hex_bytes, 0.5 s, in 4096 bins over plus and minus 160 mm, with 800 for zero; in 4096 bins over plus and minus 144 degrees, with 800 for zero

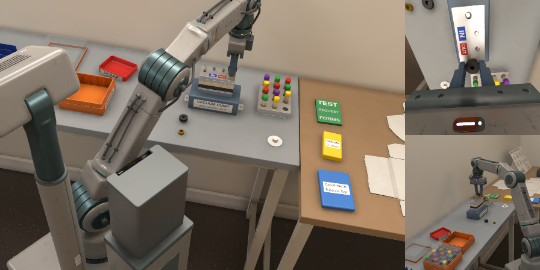R 163 779 1083, 0 100 0, 14 0 99, 25. Base. Camera 931, 6 70 71, 100 -9 0

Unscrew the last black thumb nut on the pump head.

8008017FC7FF7FE736A16800800800
